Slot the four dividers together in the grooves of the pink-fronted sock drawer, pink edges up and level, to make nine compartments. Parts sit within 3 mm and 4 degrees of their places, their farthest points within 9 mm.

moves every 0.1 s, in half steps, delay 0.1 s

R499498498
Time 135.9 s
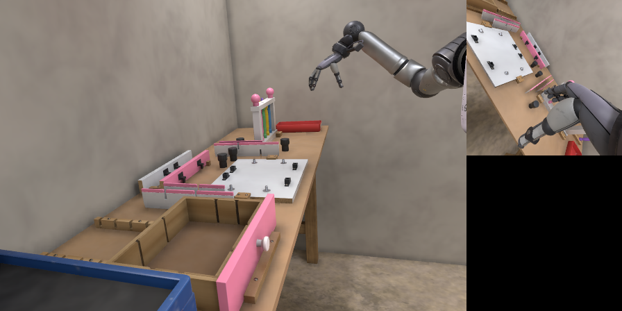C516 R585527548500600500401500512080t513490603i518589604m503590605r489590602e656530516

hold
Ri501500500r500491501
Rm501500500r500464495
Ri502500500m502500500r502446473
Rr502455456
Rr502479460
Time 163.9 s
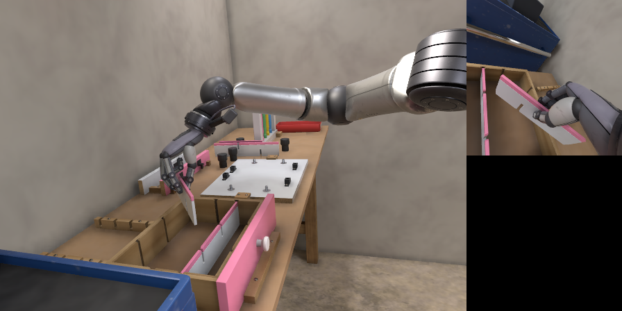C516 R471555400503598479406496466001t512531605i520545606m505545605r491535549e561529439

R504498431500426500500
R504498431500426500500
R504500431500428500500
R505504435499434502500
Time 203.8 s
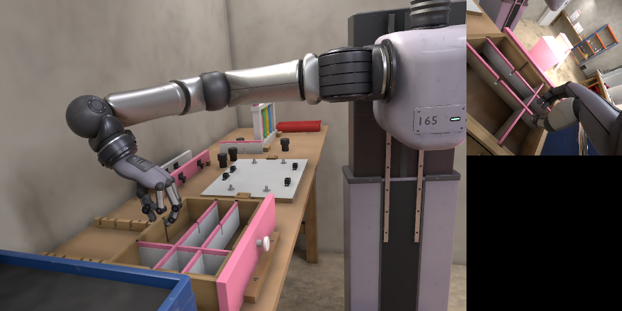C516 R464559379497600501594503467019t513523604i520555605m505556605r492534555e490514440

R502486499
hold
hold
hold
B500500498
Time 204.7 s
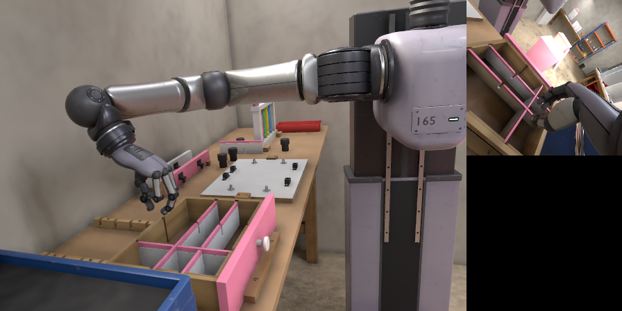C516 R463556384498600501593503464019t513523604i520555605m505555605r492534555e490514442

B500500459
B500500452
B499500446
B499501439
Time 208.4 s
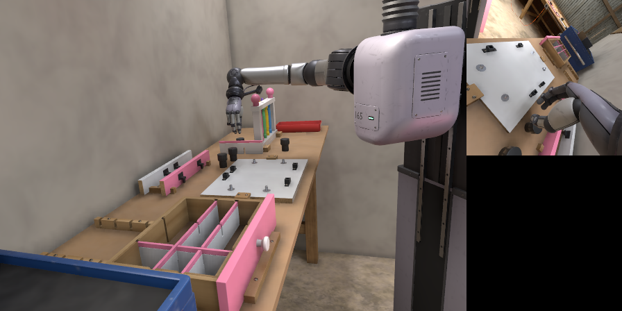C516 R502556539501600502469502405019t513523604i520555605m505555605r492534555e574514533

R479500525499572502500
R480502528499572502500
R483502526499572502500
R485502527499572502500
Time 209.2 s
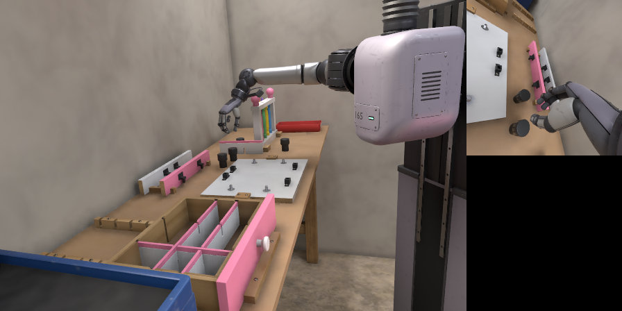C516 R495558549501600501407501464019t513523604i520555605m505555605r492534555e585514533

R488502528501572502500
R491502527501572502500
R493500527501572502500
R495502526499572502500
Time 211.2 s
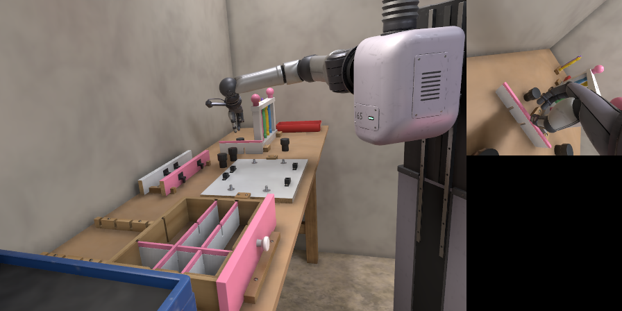C516 R501563576502600503525497597019t513523604i520555605m505555605r492534555e568510533

R504522501
R502516499
R501508498
R499504498
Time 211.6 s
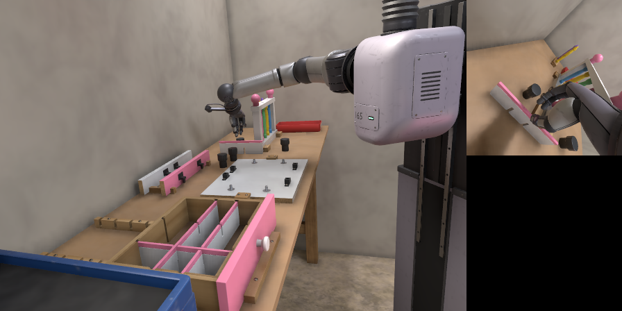C516 R502568577502600503535496594019t513523604i520555605m505555605r492534555e565511533

hold
hold
hold
R501506498
R500518500
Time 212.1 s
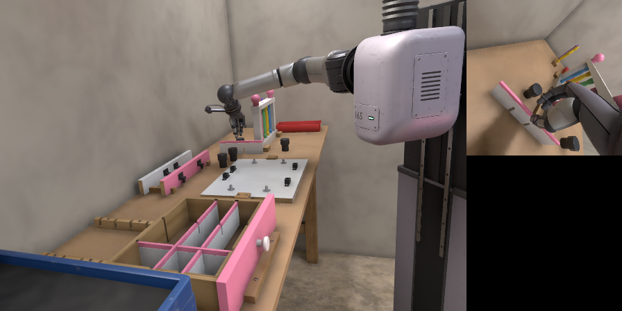C516 R502569577502600503534496594019t513523604i520555605m505555605r492534555e565511533

R500536500
R500546500
R501544498
R501532498
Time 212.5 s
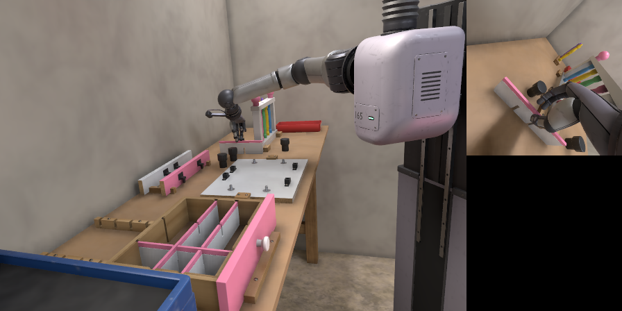C516 R502574577503600503534496594019t513523604i520555605m505555605r492534555e563511532

R501518498
hold
hold
hold
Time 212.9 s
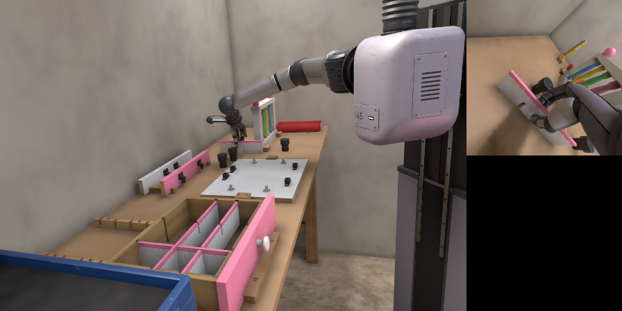C516 R502579578503600503534496594019t513523604i520555605m505555605r492534555e562512532

Rt500503500i500497500m500496500
Rt500504500i500496500m500495500
Ri500496500m500495500
Rt500503500i500496500m500495500
Rt500503500i500496500m500495500
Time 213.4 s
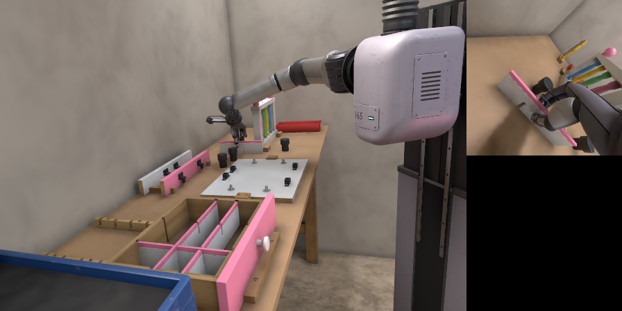C516 R502579578502600503534496594012t513527604i520552605m505551605r492534555e562512532

Rt500503500i500496500m500495500
Rt500503500i500495500m500495500
Rt500503500i500495500m500495500
Rt500499500i500495500m500499499
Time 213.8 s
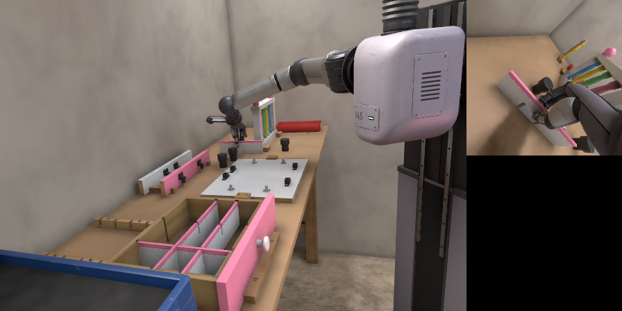C516 R502579578502600503534496594004t513529604i520547605m505546606r492534555e562512532

Rt500502500i500499500m500498499
Rt500507498i499499499m500497498r500500498
hold
R501496498t500508498i499498499m500496499r500500497
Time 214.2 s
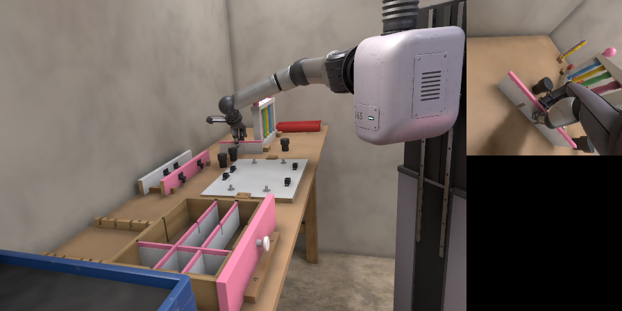C516 R502579578502600503534496594002t513529605i520545605m505544605r492534555e562512532

R501486498
R501472498t500506498i499497499r500500498
R501446498m499495498r500500498
R501422498r500500498
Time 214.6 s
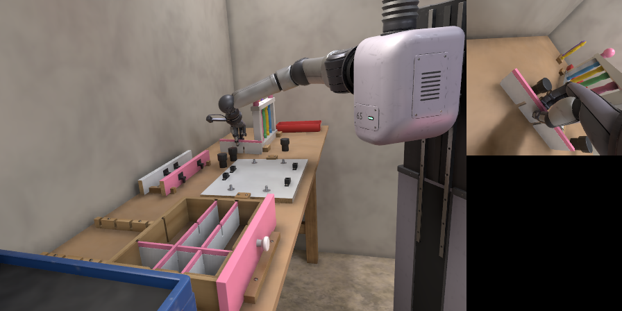C516 R502577578502600503534496594001t513531604i520545605m506544606r492534552e563512532

R501404498
R501404498i500497499m500497498r500501498
R501422498
R501446498
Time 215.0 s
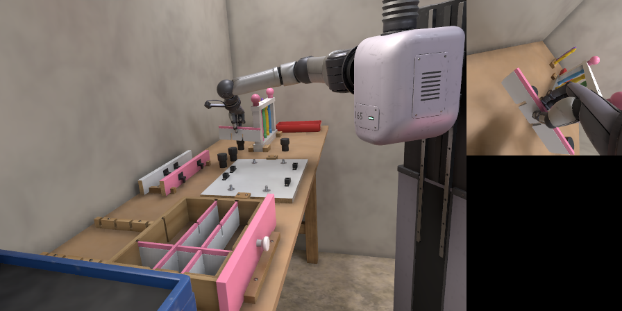C516 R502562578502600503534496594001t513530604i519545605m505543606r492534550e566511533

R501472498
hold
hold
hold
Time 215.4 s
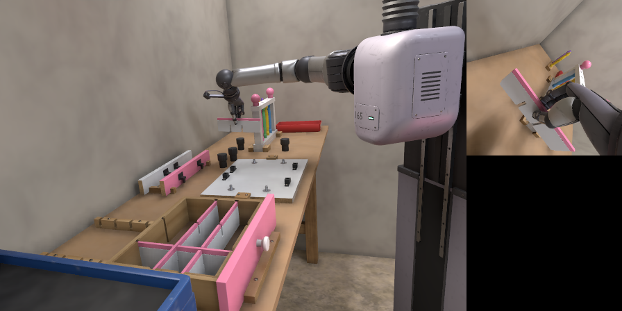C516 R502555578502600503534496594001t513530604i520545605m506544606r492535549e566510533

R501498488
R505498474
R510498453
R514498433
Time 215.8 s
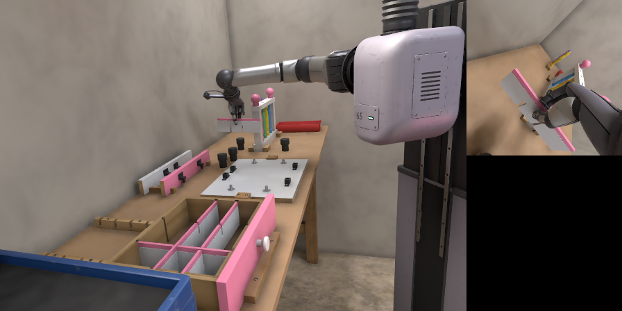C516 R502555575502600503534496594001t513530604i520545605m506544606r492535549e567510533

R517498422
R515498419
R513498435
R508498455
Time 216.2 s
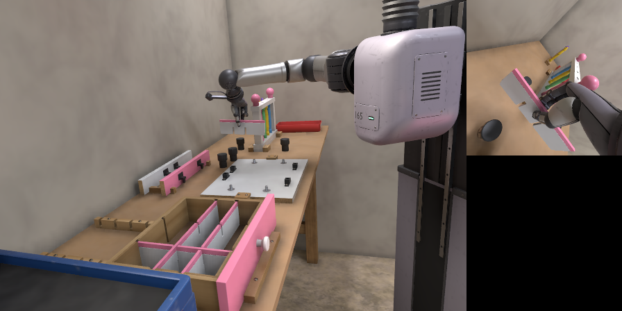C516 R505555562502600504534496594001t513530604i520545605m506544606r492535549e572510533

R506498477e502492499
hold
R501498496
R499498498498500499500
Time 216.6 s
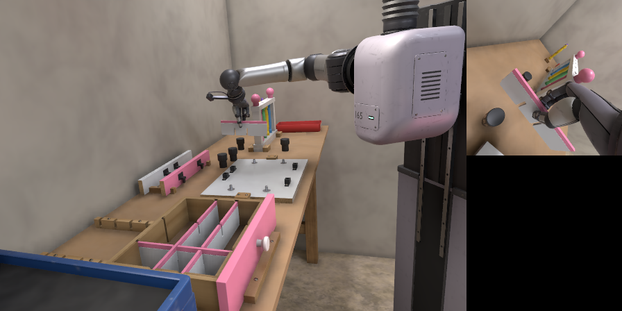C516 R506555558503600503534496594001t513530604i520545605m506544606r492535549e573509533

R499498498
hold
hold
B499499505
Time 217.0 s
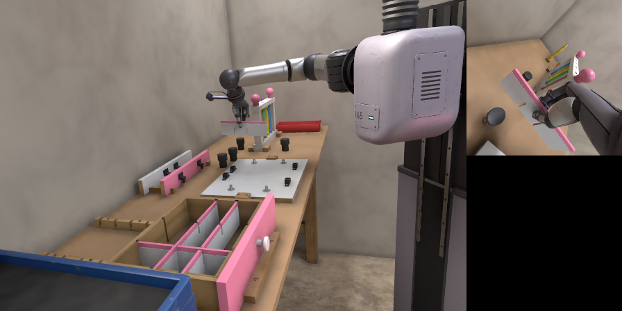C516 R506555558503600503534497594001t513530604i520545605m506544606r492535549e573509533

B498498515
B497497527
B495497537
B494495547
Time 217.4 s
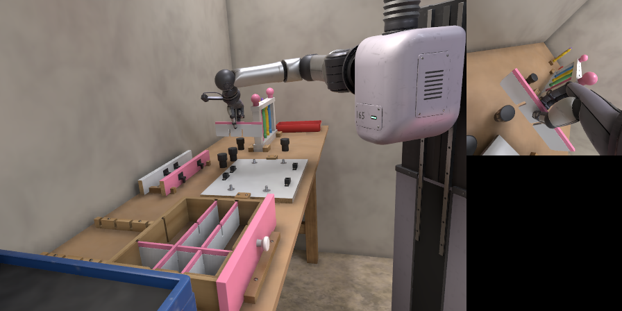C516 R499555553503600503529497596001t513530604i520545605m506544606r492535549e569509533

B493494555
B492493562
B491493569
B491492574
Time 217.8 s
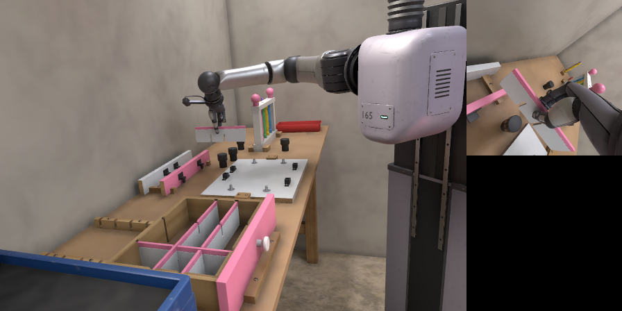C516 R481555538502600503512497599001t513530604i520545605m506544606r492535549e554509530

B491491577
B491491578
B490491578
B490492577
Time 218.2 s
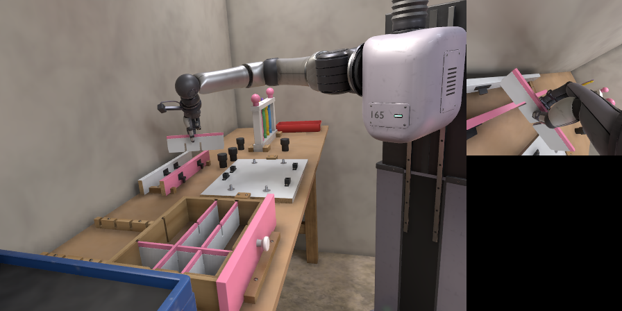C516 R462555511501600503488497599001t513530604i520545605m506544606r492535549e535509521

B491492574
B492493569
B492493563
B493494556
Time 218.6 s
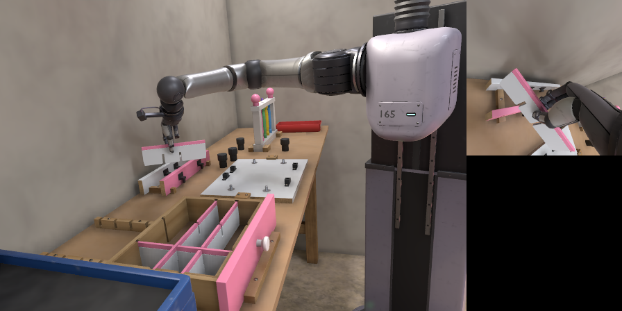C516 R450555483501600504467497594001t513530604i520545605m506544606r492535549e519509509

B494495547
B495496537
B497497527
B498498517
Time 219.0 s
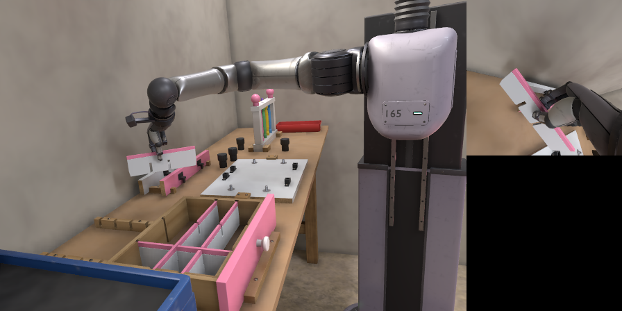C516 R446555466500600504455497589001t513530604i520545605m506544606r492535549e510509499

hold
hold
R502498499 B500500500
R504498493500494500500
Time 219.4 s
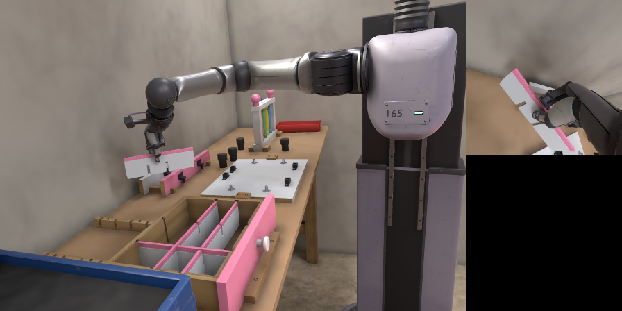C516 R445555463500600504453497588001t513530604i520545605m506544606r492535549e508509497

R508498486500486500500
R518498472500472500500
R525498459502458501500
R533498447502446501500
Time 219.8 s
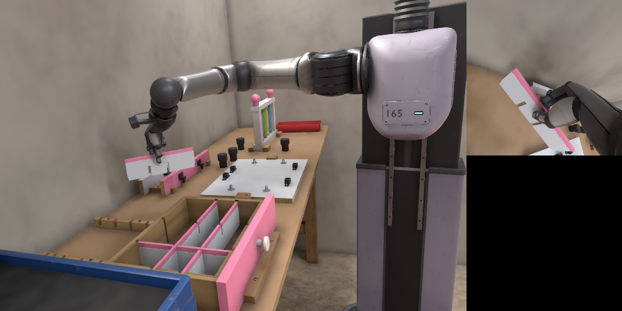C516 R447555460500600504443497582001t513530604i520545605m506544606r492535549e509509497

R535498439502436501500
R538498434502432501500
R539498432502430501500
R541498432502430501500
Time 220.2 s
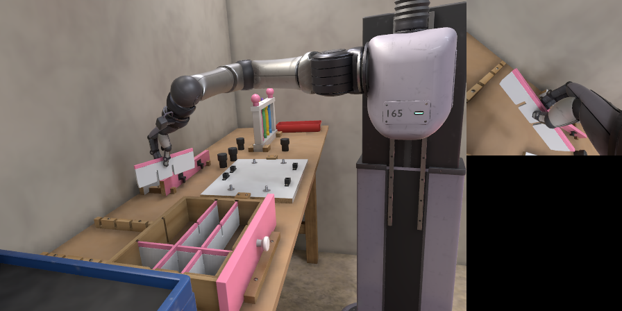C516 R453555449497600505416495554001t513530604i520545605m506544606r492535549e511509500

R541498432500430500500
R541498432500430500500
R539500432500430500500
R538500434502430501500
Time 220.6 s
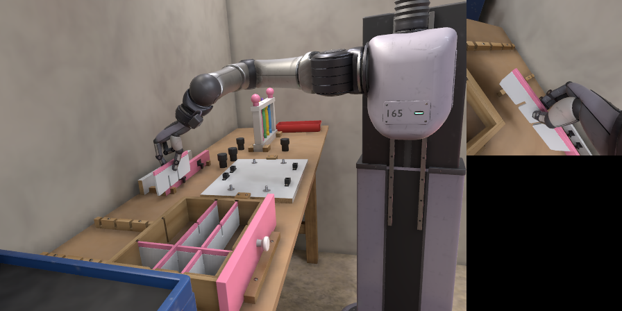C516 R460555437495600504401495514001t513530604i520545605m506544606r492535549e514508503

R538498434502430501500
R541498432499428502500e507494506
R541498432499428502500
R541498432499430502500
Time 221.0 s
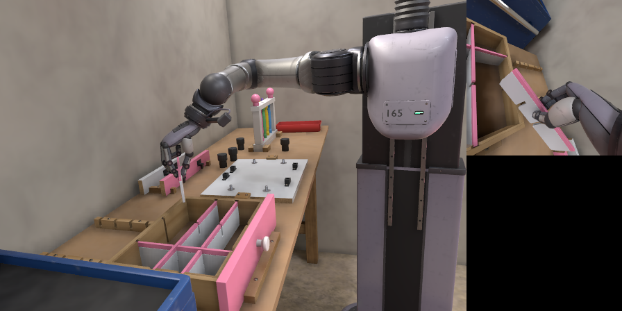C516 R467555425493600502405494470001t513530604i520545605m506544606r492535549e515508504

R539498432499430502500
R539498432499430502500
R538500434499430502500
R538500434499430502500
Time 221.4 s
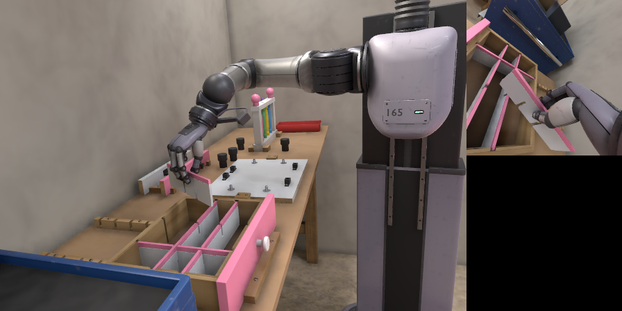C516 R474555413492600499427493432001t513530604i520545605m506544606r492535549e514508503

R538500434499430502500
R535504439499436502500
R530508448499444502500
R520516464500462500500t501507498i500498499m499495498
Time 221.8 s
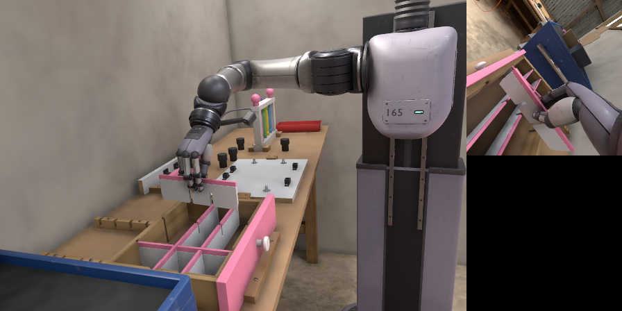C516 R480556402492600495460492408001t513530604i520545605m506544606r492535549e510509498

R512520478500478500500
R506520491
R505514497
R502508499
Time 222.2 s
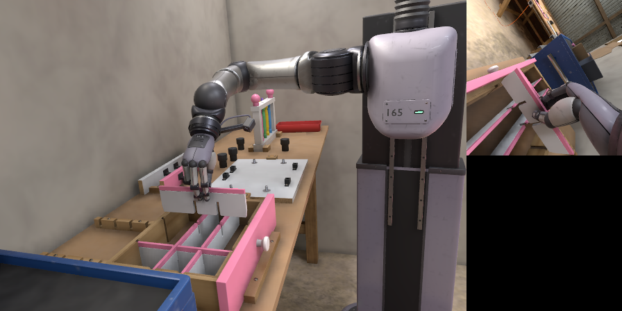C516 R482559398493600494473492404001t514530604i520545605m505543606r492535549e507509495

hold
hold
hold
R500502500499496502500
R501506498499494502500
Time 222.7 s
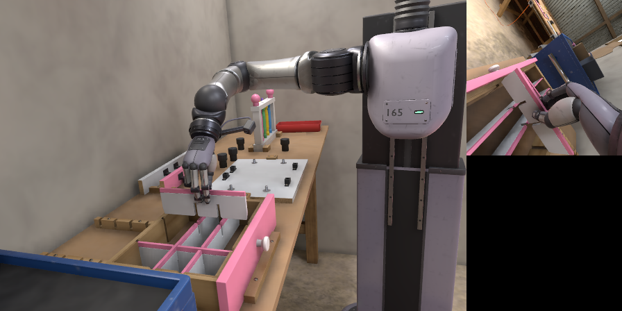C516 R482560398493600494473492404001t514530604i520545605m505543606r492535549e507509495

R501508498499492502500
R501508498499492502500
hold
hold
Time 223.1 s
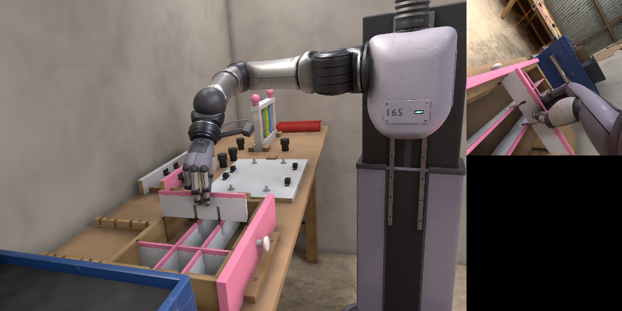C516 R482561398492599493478492403001t514530604i520545605m505543606r492535549e507509495

R502500499
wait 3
R502498499502498501500
hold
R502500499
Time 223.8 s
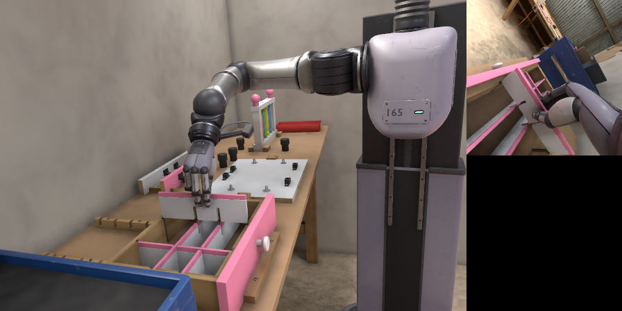C516 R482562398491599493479492403001t514530604i520545605m505543606r492535549e507509495

R502504501
R502508501
R500510500t499507498m500497498
R501510498
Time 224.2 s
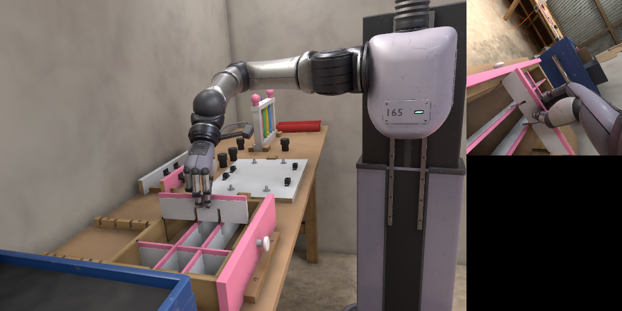C516 R482563398491599494479492402001t514530604i520545605m505543606r492535549e507509495

R501512498
R502510499
hold
hold
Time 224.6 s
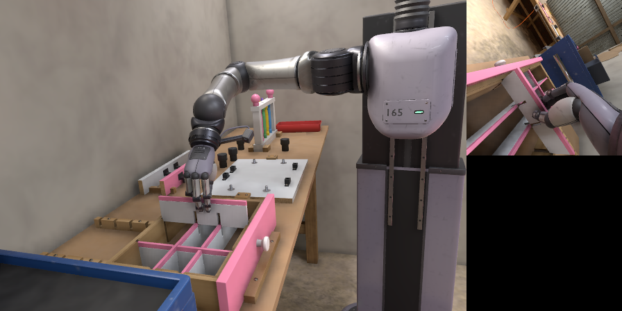C516 R482565398491599494479492402001t513531604i520546605m505544605r492535549e506509494

hold
Rt500505499i499498500
Rt500502500i500499500m500499500
Rt500499500i500501500m500501500
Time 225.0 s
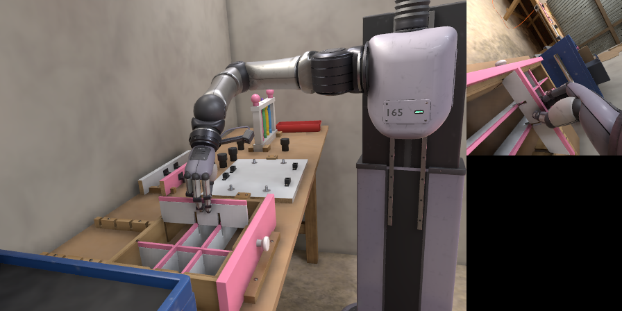C516 R482565398491599494479492402001t513530604i520546606m505544605r492535549e506509494

Rt500498500i500502500m500502500
Rt500497500i500504500m500504500
Rt500496500i500505500m500505500
Rt500494500i500507500m500510500r500499503
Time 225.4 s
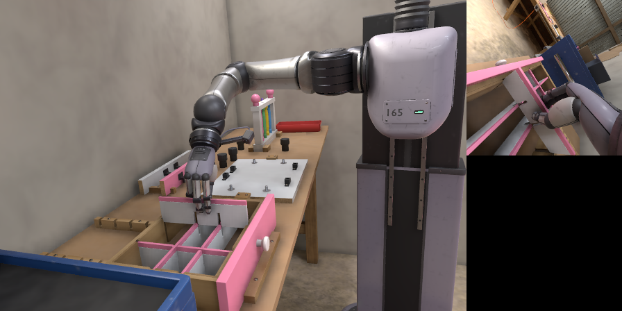C516 R482565398491599494479492402007t513528605i520548605m505546606r492535549e506510494

Rt500496500r500499504
Rr500499505
Rm500502500
R501498498r500500502
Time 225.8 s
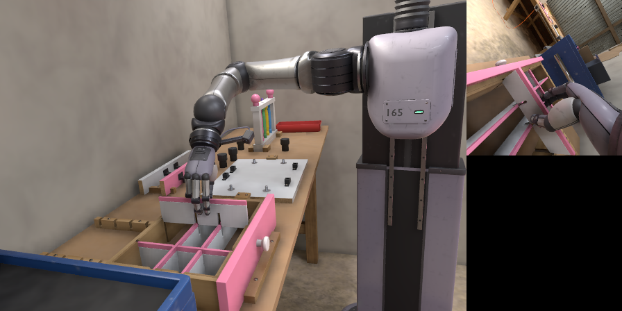C516 R482565398491599494479492402018t513524605i520554605m506555606r492534553e506509494

R501490498r500500501
R502480499502502499500r500500501
R504464501505508495500
R505454505508512494500
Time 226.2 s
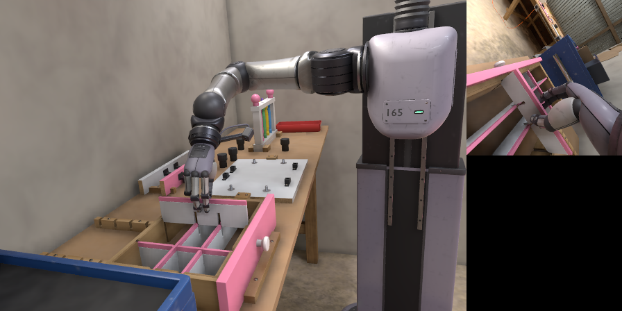C516 R482563398492600495479493403019t513523605i520555606m506555606r492534555e506509494

R505460512509516490500
R508474517509516488500
R508488517509514490500
R507496512506510491500
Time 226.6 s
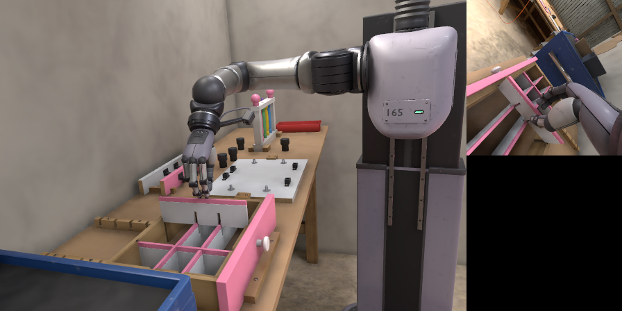C516 R483557400498600501469500405019t513523605i520555606m506555606r492534555e507509495

hold
hold
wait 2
R502504501
R502508501
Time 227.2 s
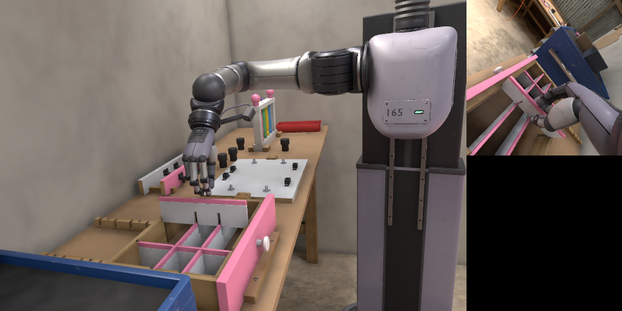C516 R483557402501600503466503406019t513523605i520555606m506555606r492534555e507509495

R502512501
R502512499
R502512499
R502514499
